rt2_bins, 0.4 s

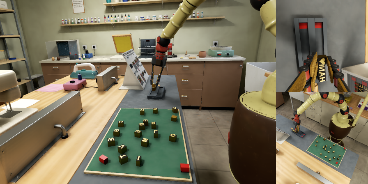R 670 -306 80, 20 6 -98, 95 23 21, 23. Base. Camera 246 772 400, 43 -84 -32, -89 -45 -4

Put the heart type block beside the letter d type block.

0 128 128 121 128 128 128 221 128 128 128
